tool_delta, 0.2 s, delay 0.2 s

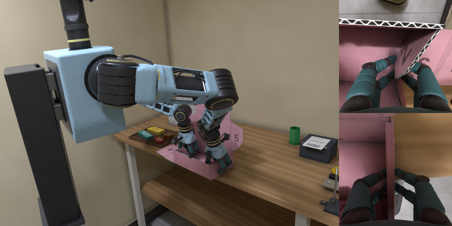R 157 582 984, 21 96 16, 65 -1 -76, 5, tips 19 -17 128, 19 3 128, -19 4 125, -19 -18 129. L 38 593 1147, 7 100 7, -68 -1 73, 0, tips 17 9 129, 19 -4 129, -19 -2 129, -19 12 130. Base. Camera 1410, -3 31 95, 100 10 0

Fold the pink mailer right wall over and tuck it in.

R498495511500499499495t500503500i500488493m500497499r500505498 L503501514500499500500t502480490i500528482m500525482r500472483 B500500500
